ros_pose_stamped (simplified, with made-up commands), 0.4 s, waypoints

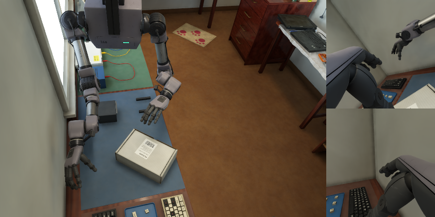R 784 -95 991, 58 47 -67, 81 -44 39, 96, tips 15 -12 123, 26 104 125, 5 107 126, -16 106 122, -40 102 103. L 494 177 1021, 53 -36 -77, -63 44 -64, 96, tips 16 12 123, 26 -104 125, 5 -107 126, -16 -106 122, -39 -101 104. Base. Camera 1270 128 1989, -66 10 -75, 7 100 7
right_pose: {position: {x: 0.7841, y: -0.0946, z: 0.9915}, orientation: {x: -0.745, y: -0.529, z: -0.406, w: 0.027}}
right_gripper: {position: 0.0960}
right_thumb: {thumb_x: 0.0150, thumb_y: -0.0121, thumb_z: 0.1230}
right_index: {index_x: 0.0258, index_y: 0.1043, index_z: 0.1248}
right_middle: {middle_x: 0.0050, middle_y: 0.1065, middle_z: 0.1258}
right_ring: {ring_x: -0.0161, ring_y: 0.1061, ring_z: 0.1216}
right_little: {little_x: -0.0398, little_y: 0.1022, little_z: 0.1031}
left_pose: {position: {x: 0.4938, y: 0.1768, z: 1.0212}, orientation: {x: -0.437, y: 0.832, z: -0.301, w: 0.159}}
left_gripper: {position: 0.0960}
left_thumb: {thumb_x: 0.0156, thumb_y: 0.0122, thumb_z: 0.1227}
left_index: {index_x: 0.0258, index_y: -0.1044, index_z: 0.1248}
left_middle: {middle_x: 0.0050, middle_y: -0.1066, middle_z: 0.1255}
left_ring: {ring_x: -0.0161, ring_y: -0.1061, ring_z: 0.1221}
left_little: {little_x: -0.0395, little_y: -0.1008, little_z: 0.1038}
base: {forward: 0.0000, left: 0.0000, turn_left: 0.000}

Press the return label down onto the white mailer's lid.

finished: true
